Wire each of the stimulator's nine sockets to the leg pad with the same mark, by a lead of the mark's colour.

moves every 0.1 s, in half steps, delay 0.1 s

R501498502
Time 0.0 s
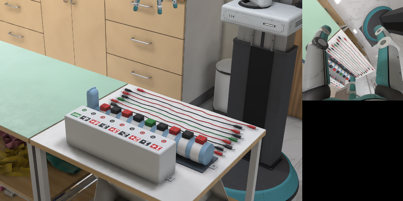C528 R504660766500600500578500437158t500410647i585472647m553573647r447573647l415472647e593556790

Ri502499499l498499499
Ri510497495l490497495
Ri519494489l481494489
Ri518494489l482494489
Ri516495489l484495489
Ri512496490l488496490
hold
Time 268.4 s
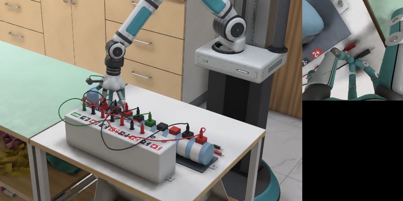C528 R459754709490599486554517582001t500493634i613464629m506506634r494507634l387464629e532621749

Rt500501498m497498498r506494499
Rt500504496m496497497r504497497l501500501
Rt500507494i497501503m494495496r505495495l503501503
Rt500510493i494502505m493493495r506495495l506502505
Rr507495495l506502506
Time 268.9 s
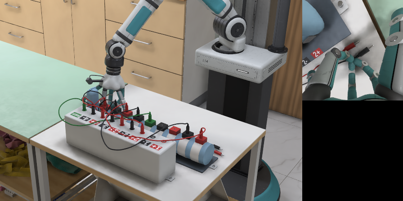C528 R459753710490599486554517582000t500492635i612464630m505505636r494504635l388464630e532621749

R503500501i494502505l506502505
R503492501i494502505l506502505
R504482499t500509492i494502505r507494494l506502505
R506468498i494502504l506502505
R511458495i493502504l505501503
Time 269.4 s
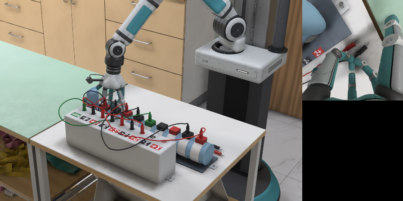C528 R459751709490599486554517582000t500493636i603467638m505504637r494504636l397467638e534619750

R516452492i493502504l502500502
R514462493499502498500i493502504l501500501
R508482497i493502504l503501502
R503494501500500500500i494502503
Ri495501502l502501501
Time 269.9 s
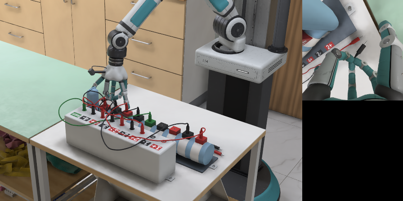C528 R462743708491598485555517582000t500493635i593470643m505504637r494504636l402468641e538615751

Rl501500500
Rl501500500
R501490502l503501501
R500472500l504501502
R503440498498494501500l504502502
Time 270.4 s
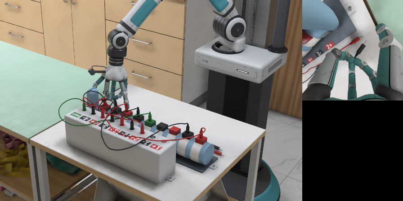C528 R462741708490598486555517582000t500493635i589471645m505504637r494504636l406469643e540614752

R509406492499484503500l504502502
R514386486500472507500
R519380478501460512500l503501501
R525390469502446513500
R529410461503432515500
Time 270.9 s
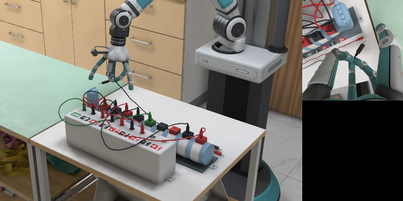C528 R465714703487598483531520593000t500493635i589471645m505504637r494504636l411471645e554605757

R536438457503422519500
R542462452503414527500
R547478452505408528500
R548484453507408529500
R549486455508410530500
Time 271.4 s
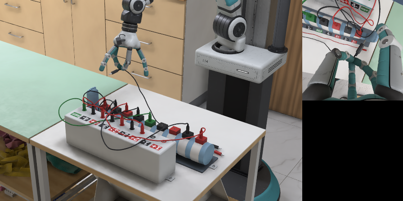C528 R476701690482595475451513586000t500493635i589471645m505504637r494504636l411471645e565601759

R552484455508410533500
R551484458509410535500
R551486458511412538500
R550486456514412539500
R552486455514412539500
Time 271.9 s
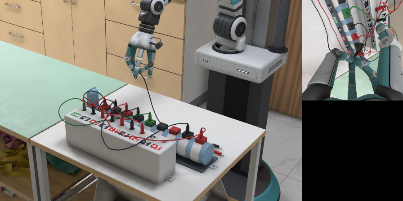C528 R490698677475591467404481520000t500493635i589471645m505504637r494504636l411471645e574599762

R549486455515414540500
R545486453516416542500
R540484449517416544500
R534486446519418545500
R526486442520418547500
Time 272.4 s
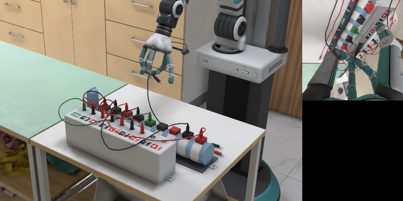C528 R502694662470586459436450442000t500493635i589471645m505504637r494504636l411471645e578598762

R518486437521420549500
R511484437522422550500
R505484436523422552500
R502486436523424552500
R501490437523426552500
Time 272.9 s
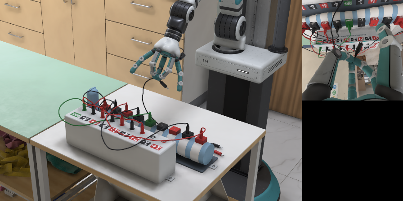C528 R505690644464580452519455413000t500492635i589471645m505504637r494504636l411471645e575600754

R500508447520436547500
R500538461516452538500m493494493
R500568476511472524500
R499594491504488509500
R500594500499496503500
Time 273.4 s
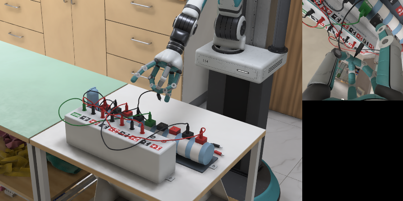C528 R505701632461575447567484428000t500493635i589471645m505504637r494504636l411471645e571604743

R501568504
R501538504
R501518504
R501508504
hold
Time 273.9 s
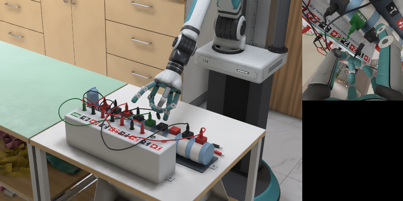C528 R506715632461575446568484428000t500493635i589471645m505504637r494504636l411471645e568607738

hold
hold
hold
hold
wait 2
R498498504
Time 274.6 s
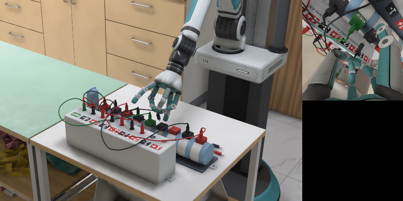C528 R506715632461575446568484428000t500493635i589471645m505504637r494504636l411471645e568607738

hold
R498498504
hold
hold
hold
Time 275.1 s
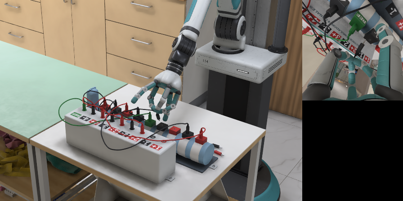C528 R505715632461575446568484428000t500493635i589471645m505504637r494504636l411471645e568607738

R501502502499504496500
R504504499498508494500
R506506501497510492500
R506506501499508491500
R502506496
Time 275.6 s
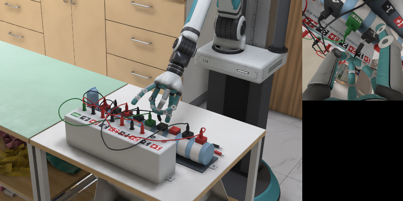C528 R506716632462576448562479424000t500493635i589471645m505504637r494504636l411471645e568607737

R500506493499502498500
R498506494
R498506494
R498506497
R500504500
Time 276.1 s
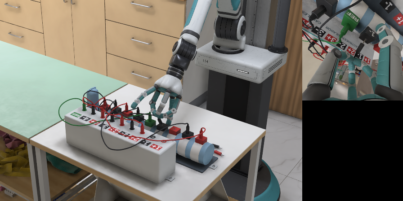C528 R506719629462577448561479424000t500493635i589471645m505504637r494504636l411471645e567609735

R499502503
R501500504
R501498509503500498500
R505494514507500496500
R506492516513500491500
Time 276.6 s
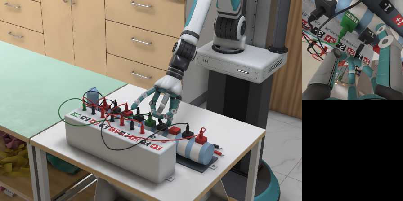C528 R507719631463578450561480423000t500492635i589471645m505505636r494504636l411471645e567609735

R508494516520500487500
R510496515524500482500
R511496517524500482500
R506498513515500490500
R502498506505500497500
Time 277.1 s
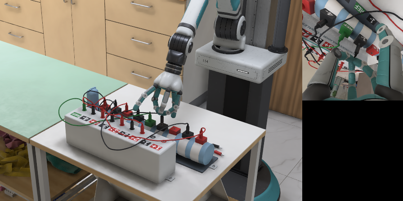C528 R509718634474590466558486420000t500492635i589471645m505505636r494504636l411471645e566609734

hold
hold
R498500501
R498510501t500510492m493493493r507494493
R498520501t500510491
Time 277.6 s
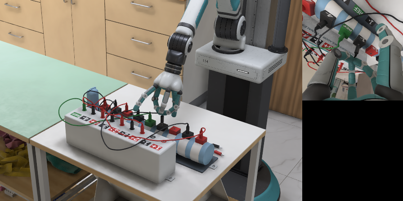C528 R509719634475590466558486420000t500493635i589471645m505504636r494504636l411471645e566610734

R499524503
R498526504
R498528504
R499530503
R502534506m493492493
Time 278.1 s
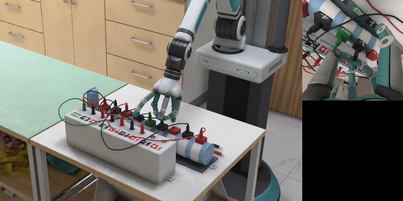C528 R509724634474590465558486420000t500493634i589471645m505505636r494504635l411471645e564612731

R502538506
R500534507
Rt500509494
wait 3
R500530507
R500520507t500514489i504499499m490488489r511488489l496498498
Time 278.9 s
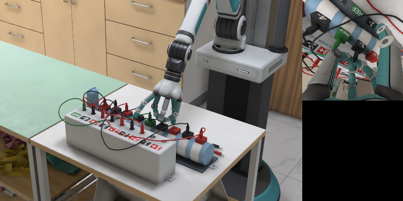C528 R509725634474590465559486420000t500494633i589471645m505505635r494505634l411471645e564612731

R500508507t500517485i505499498m488485485r513485485l495498498
R500498507t500511489i509498496m492491489r509491489l491497495
R501488504t500498496i513496492m500502495r501501495l484495490
R501484504t500489500i518494487m506509498r496509498l482494488
R501480504t500487501i515495488m506511499r495510499l485495489
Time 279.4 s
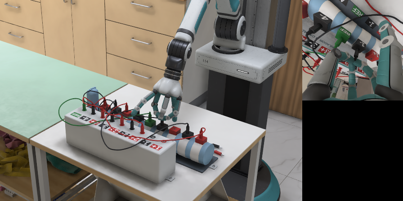C528 R509723634475591466558486420000t500493631i600468639m505506633r494506632l399467639e565611732

R501480504t500487502m506510500r495510501l491497493
R499484503t500494501m503505500r497505501
R499486503t500499500m501501500
R499482503t500502500
R499470503
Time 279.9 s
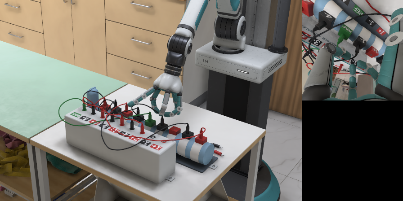C528 R509719635475591466558486420023t500480633i613464629m511516633r489515633l388464630e566610734

R499458503t500502500m499499500r501499500
R501456502t500502499m499499499r501498499
R504458502501504497500t500505497i497501503m497496497r503495497l501500501
R521454503501518490500t500501499i500500501m499499499r500499499l499500499
R544454504501534480500t500504498i497501503m498497498r502497498l501500500
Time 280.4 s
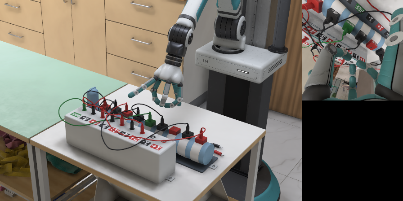C528 R510708635475591467556486418016t500484631i612464630m510513631r491513631l389464631e569607738

R569470506503556472500t500498502i501500499m501501502r499501502l498500498
R588492508505572465500l497499497
R597512507509580463500i504499496l498499498
R597530507511582466500l497499497
R592556508513580472500l496499496
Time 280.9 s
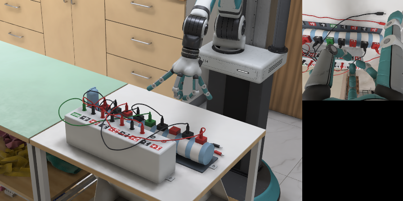C528 R532706636487598483493482402017t500483633i610465632m510514633r490513633l390464632e573607735

R585578508513574477500i502499497l496499496
R570590508512562482500
R552590506511548488500
R535572505506530491500i502499498l497499497
R519546504504516495500i502499498
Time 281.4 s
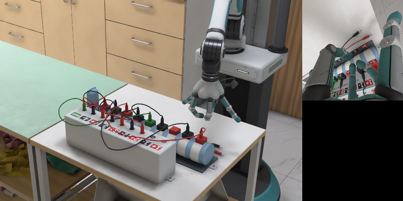C528 R552728638498600499438498421017t500483633i608465633m510514633r490513633l390464632e575614723

R506522506
R499510503499502498500l497499497
R499504503
Rl497499497
hold
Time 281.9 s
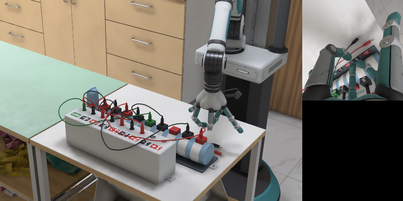C528 R554733638500600500434500425017t500483633i608465634m510514633r490513633l389464631e574615722

hold
hold
R497516507
R496534512
R494550516500498500500
R494558516
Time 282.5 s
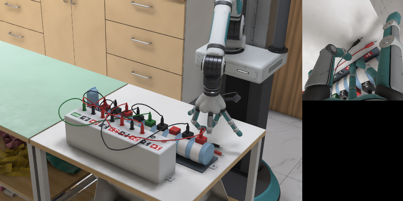C528 R553740640500600500435500424017t500483633i608465634m510514633r490513633l389464630e573617720

R496554515498498501500
R497542509498498501500
R499534506
R499528503
R501520502
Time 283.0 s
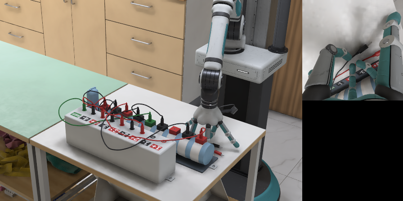C528 R552752641500600500436500423017t500483633i608465634m510514633r490513633l388464630e572621715

R499512503
R499504503
R499502503
Rt500502500i505498495m499499500r501499500l499500499
Rt500505500m497496500r503496500
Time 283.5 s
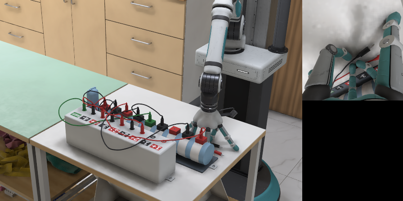C528 R552754641500600500436500423017t500483633i608465634m510514633r490513633l389464631e571622715

Rt500505500
Rt500505500i504499496m497496500r503496500l498499498
Rt500505500m497496500r503496500
Rt500505500m497496500r503496500
Rt500505500m497496500r504496500
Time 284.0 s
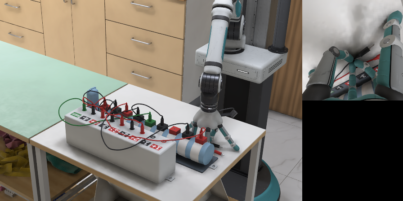C528 R552754641500600500436500423004t500491633i609464633m507508633r493508633l389464630e571622715

Rt500505500m496495501r505495501
Rt500506499m495494501r505495501
Rt500501498r502499498
Rt500503497m497497497r504497497
Rt500506495i503499498m495495496r506495496l501500500
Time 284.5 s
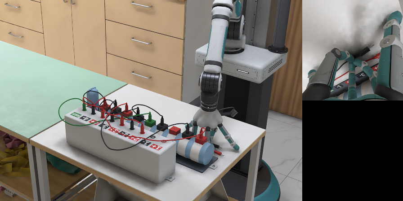C528 R552754641500600499436499423000t500491635i609464633m505505636r494506635l388464630e572622715

Rt500509494i499500500m495495495r507494496l503501503
Rt500509493i496501504m494494494r507493495l506502506
Ri494502505l506502505
R501496504i494502505l506502505
R501488504t500509493i494502505m494494494l506502505
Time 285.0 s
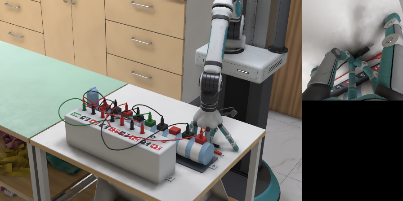C528 R552753641500600500436500423000t500492635i605466636m505505636r494505636l395466636e572622715

R498474504i494502504
R493462507i494502504r507494494
R486454512i497501502
R485454513i496502503
R488470508i496502502
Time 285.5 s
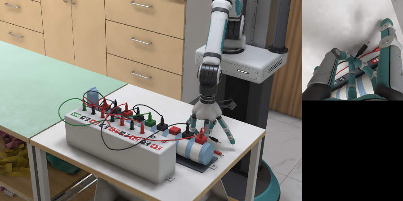C528 R550744643500600500436500423000t500492635i598468641m505505636r494505636l400467640e572617720

R495488503i497501501
Ri499500500
Ri497501501
Ri495501502
R496486505m494494495r506494495
